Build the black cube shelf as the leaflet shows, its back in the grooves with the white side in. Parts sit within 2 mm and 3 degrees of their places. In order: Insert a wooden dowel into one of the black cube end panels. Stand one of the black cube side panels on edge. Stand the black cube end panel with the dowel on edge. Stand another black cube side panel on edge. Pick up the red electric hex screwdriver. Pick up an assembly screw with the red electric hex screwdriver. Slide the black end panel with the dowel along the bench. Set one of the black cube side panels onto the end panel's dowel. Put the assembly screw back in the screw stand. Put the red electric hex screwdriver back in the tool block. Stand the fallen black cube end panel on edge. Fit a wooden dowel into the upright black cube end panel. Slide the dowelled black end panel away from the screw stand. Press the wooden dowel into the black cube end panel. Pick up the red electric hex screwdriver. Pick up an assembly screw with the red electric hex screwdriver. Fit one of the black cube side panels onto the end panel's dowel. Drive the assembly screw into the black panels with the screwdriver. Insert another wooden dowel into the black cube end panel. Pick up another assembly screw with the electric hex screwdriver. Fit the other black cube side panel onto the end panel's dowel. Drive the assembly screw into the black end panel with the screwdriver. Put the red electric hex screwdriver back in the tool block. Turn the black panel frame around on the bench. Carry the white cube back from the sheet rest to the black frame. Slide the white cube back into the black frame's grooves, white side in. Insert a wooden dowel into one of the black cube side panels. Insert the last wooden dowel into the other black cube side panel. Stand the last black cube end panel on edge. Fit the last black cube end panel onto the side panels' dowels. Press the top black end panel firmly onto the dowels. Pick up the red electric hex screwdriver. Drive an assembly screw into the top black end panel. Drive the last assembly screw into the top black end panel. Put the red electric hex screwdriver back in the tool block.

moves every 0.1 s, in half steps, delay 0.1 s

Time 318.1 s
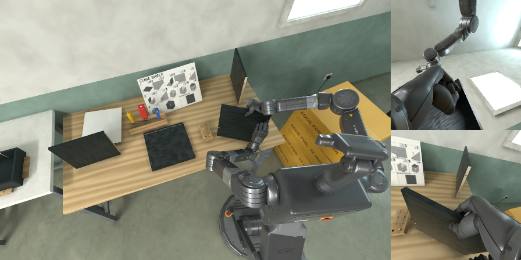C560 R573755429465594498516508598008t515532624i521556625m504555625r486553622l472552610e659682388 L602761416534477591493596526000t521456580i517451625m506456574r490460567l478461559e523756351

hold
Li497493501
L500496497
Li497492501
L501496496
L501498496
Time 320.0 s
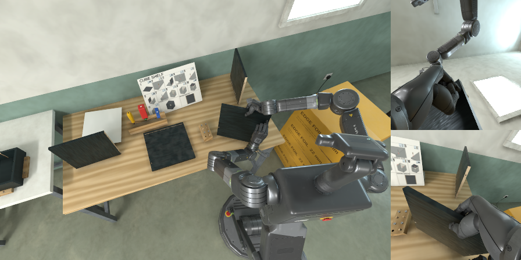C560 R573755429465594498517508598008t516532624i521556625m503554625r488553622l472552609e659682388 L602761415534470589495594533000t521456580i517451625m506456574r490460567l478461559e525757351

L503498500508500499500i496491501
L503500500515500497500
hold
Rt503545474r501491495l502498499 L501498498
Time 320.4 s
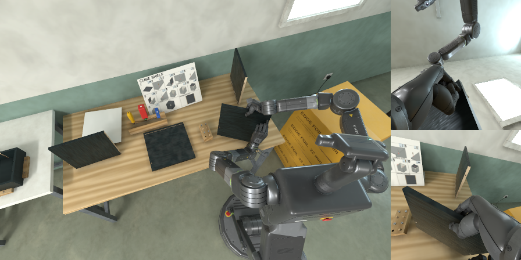C560 R574755429465594498517508598008t516532624i521556625m503554625r488553622l472552609e659682388 L602761415534466588496593537000t521456580i517451625m506456574r490460567l478461559e527758352

hold
Li496490501
hold
L501498498506500499500
L502498501513500497500
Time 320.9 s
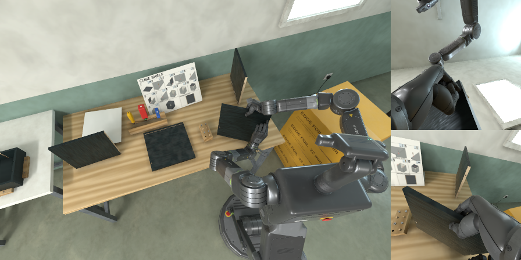C560 R573755429465594498517508598008t516532624i521556625m503554625r488553622l473551609e659682388 L602761415533464587496592539000t521456580i517451625m506456574r490460567l478461559e528758352

L502498501514500496500
L501498498510500498500
hold
Li499498500
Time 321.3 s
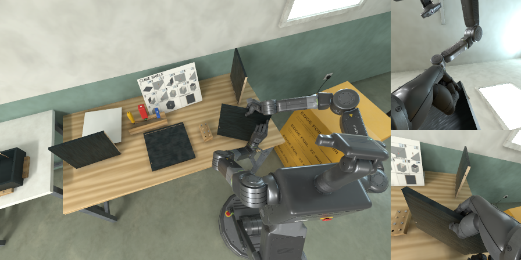C560 R574756429465594498517508598008t515532624i521556625m503554625r488553622l473552609e659682388 L602761415533458585498589545000t521456580i516447626m506456574r490460567l478461559e531759353

hold
L501498496i499500500
L497498485i499500500
L493496471i499501499
L484484456492500501500i500503499
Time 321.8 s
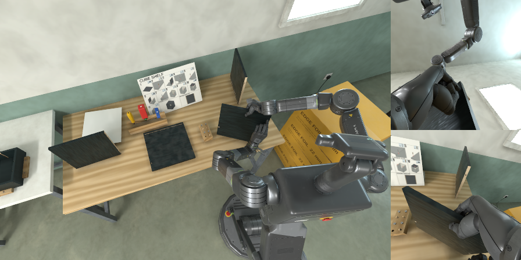C560 R573756429465594498517508598008t515532624i521556625m503554625r488553622l473552609e659682388 L602761415533458584498589546000t521456580i516448626m506456574r490460567l478461559e531759352

L475472451483500505500i501503499
Ri499474486r500492496l501498499 L466458452475500506500i501504499
L464450456471500507500i500502499
L464446458468500508500i500501500
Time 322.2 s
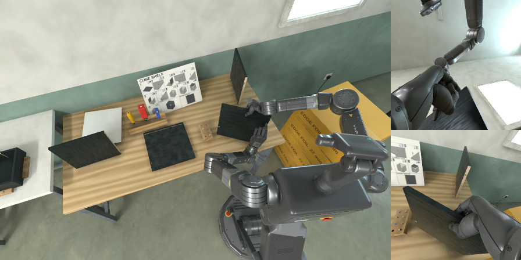C560 R573756429465594499517508598008t515532624i520556625m503554625r488553622l473551609e659682388 L597757407533467588496593537000t521456580i517451625m506456574r490460567l478461559e518756348

L465444461468502508500
L468448464471502507500
L472454467475502506500
L480464474481500505500e455466479
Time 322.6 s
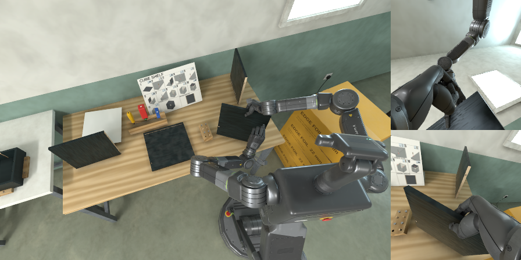C560 R573756429465594499517508598008t515532624i520556625m503554625r487552621l472551609e659682388 L590748400535488593491598516000t521456580i517452625m506456574r490460567l478461559e501748341

L485472480486500504500
L493484489
hold
Rt503545475m502487493r502491496l500499500
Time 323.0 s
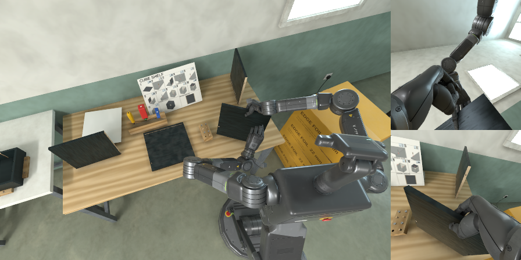C560 R573756429465594499517508598008t515532624i520556625m503554625r487552621l472551609e659682388 L587743396535499594488599505000t521456580i517452625m506456574r490460567l478461559e494743337

hold
L503498497500500500500
hold
hold
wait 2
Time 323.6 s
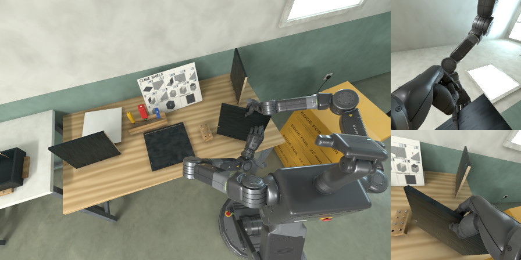C560 R573756429465594499517508598008t516532624i520556625m504554625r487552622l472551609e659682388 L587743396535499594488599505000t521456580i517452625m506456574r490460567l478461559e494743337

hold
L490500510496494502500
L474502523491486505500
L456506539485478509500
L445508549482472513500
L438508555480468515500
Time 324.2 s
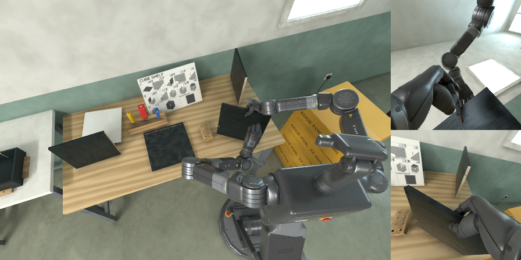C560 R573756429465594499517508598008t516532624i520556625m504554625r487552622l472551609e659682388 L583744399530504595486599501000t521456580i517452625m506456574r490460567l478461559e492741336

L436508557479466514500e485478496
Rt502545475i499474486r502491495l501500500 L436510557479468514500e489478501
L438510555479468514500e490480502
L437510549476470514500e490480500
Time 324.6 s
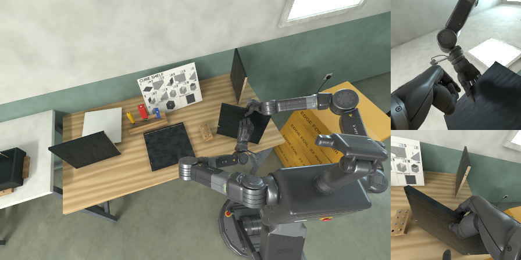C560 R573755429465594499517508598008t516532624i520556625m504554625r487552622l472551609e659682388 L570747410509519598479596484000t521456580i517452625m506456574r490460567l478461559e489737334

L435510543474470513500e488478498
L432510533474472513500e485474496
L433512526472474513500
L433508523470474512500
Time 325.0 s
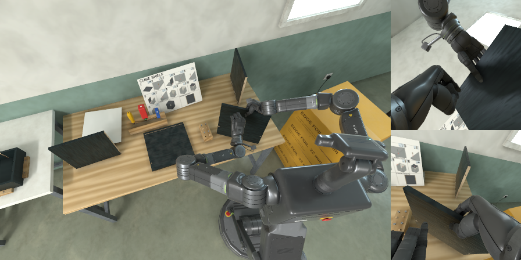C560 R573755429465594499517508598008t516532624i521556625m504554625r487552621l473551609e659682388 L556750419487534593476590464000t521456580i517452625m506456574r490460567l478461559e486733334

L433510523470474512500
L434510518468476510500
L435510514467478509500
L438506507465482508500e484462495
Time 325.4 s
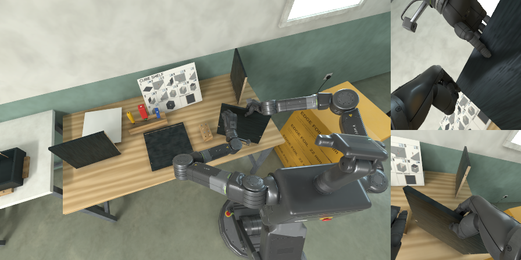C560 R573755429465594499517508598008t516532624i521556625m504554625r487552621l473551609e659682388 L540754424467551579478577441000t521456580i517452625m506456574r490460567l478461559e484728333

L440506501464484507500e485458496
L447506493462486505500
L450504488461488504500
L454500484460492501500
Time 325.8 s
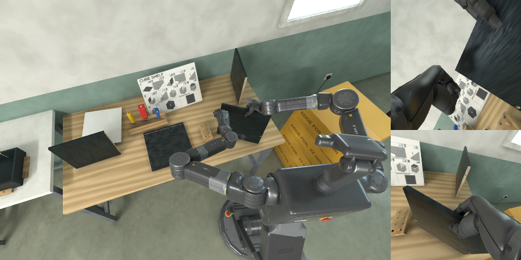C560 R573755429465594499517508598008t516532624i521555625m504554625r487552621l473551609e659682388 L528756424457566561482560422000t521456580i517452625m506456574r490460567l478461559e481721331

L459498480460494501500
L467496474460498499500
L474492469460502496500
L482486462461506491500
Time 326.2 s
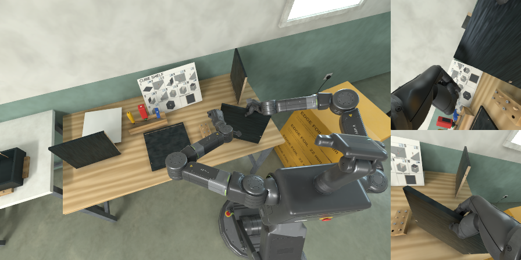C560 R573755429465594499517508598008t516532624i521555625m504554625r487552621l473551609e659682388 L519757420454579540485537408000t521456580i517452625m506456574r490460567l478461559e478715328

L490484458462510490500
L500478456464514487500
L505472455466518485500
L515464453470520483500
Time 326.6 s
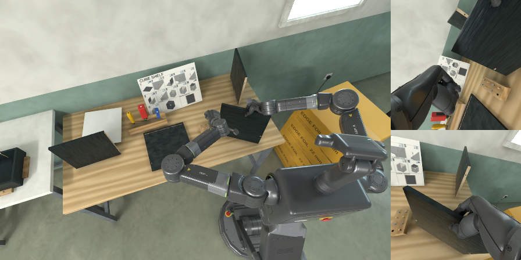C560 R573755429465594499517508598008t516532624i521555625m504554625r487552621l473551609e659682388 L517755412461590521481514403000t521456580i517452625m506456574r490460567l478461559e475708323

Rt501545475m500488494l499499499 L520460452471524482500
R503490497 L527456450475526480500
R503484497503500500500 L527452450478528480500
R503478497504500498500 L531448448484528479500
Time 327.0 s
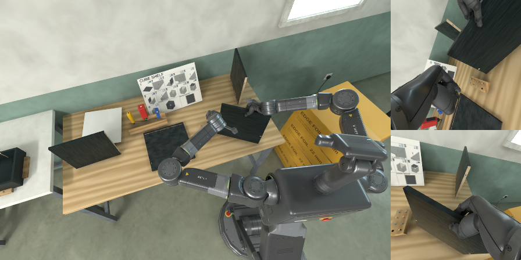C560 R573755429465594499517508598008t515532624i521556625m503554625r487552621l472551609e659682388 L520748403474596508467499406000t521456580i517452625m506456574r490460567l478461559e473704317

R503472497507500498500 L533442450488530477500
R503474497508500496500 L536444452490528477500
R503476497510500498500 L534450458492526481500
R503482497510500498500 L528460466494520485500
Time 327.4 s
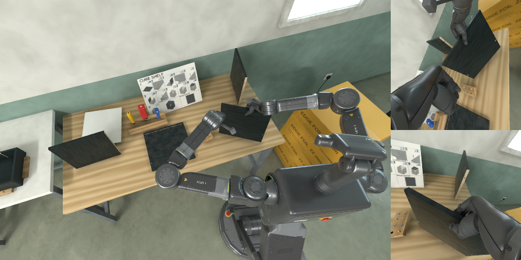C560 R573752429467594502517504598008t515532624i521556625m502554625r487552621l472551608e659680388 L527738394489599503449497414000t521456580i517452625m506456574r490460567l478461559e472702311

R504480495508500499500 L521466474496518486500
R504482495507500498500e491486495 L516474480496514489500
R504484498506500499500e491486495 L511480483496510492500
R503488497504500498500 L509488489
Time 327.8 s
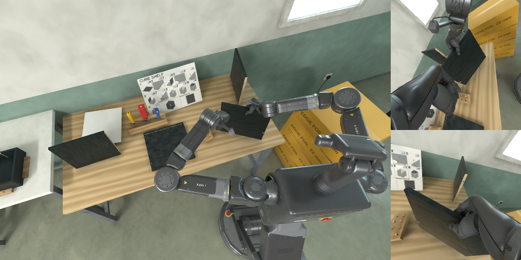C560 R573750429468594508517498598008t515532624i521556625m502554625r487552621l472551608e658678387 L531732388499600501438500421000t521456580i517452625m506456574r490460567l478461559e472701309

L505494494
hold
hold
Rm503487494l501499500
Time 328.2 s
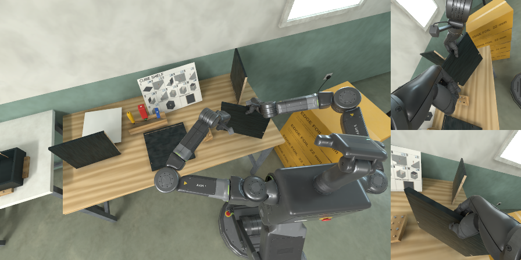C560 R573749429469595510517496598008t515532624i521556625m502554625r487552621l472551608e657676387 L532731387500600500437500423000t521456580i517452625m506456574r490460567l478461559e472701309

hold
R505492497
Rt500546475i498474486m498489494l501500500 L505498497
hold
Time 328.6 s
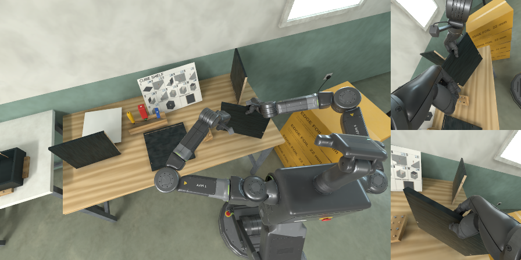C560 R573750429469595510517496598008t515531624i521555625m508554626r487552621l472551609e657676387 L532731387500600500437500423000t521456580i517452625m506456574r490460567l478461559e472701309

R505492497
Rm500488493
hold
hold
